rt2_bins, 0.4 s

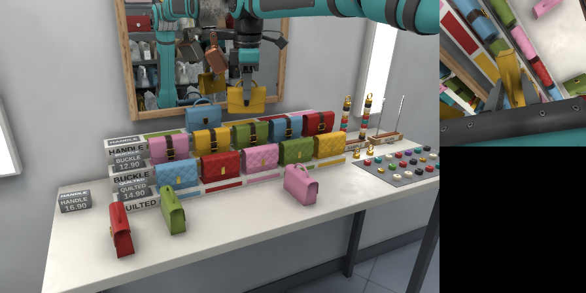R 774 -41 247, 10 -4 -99, -91 40 -11, 30. Base. Camera 77 345 436, 84 -37 -40, -41 -91 -1

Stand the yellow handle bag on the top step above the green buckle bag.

0 163 112 110 127 122 177 207 128 128 128
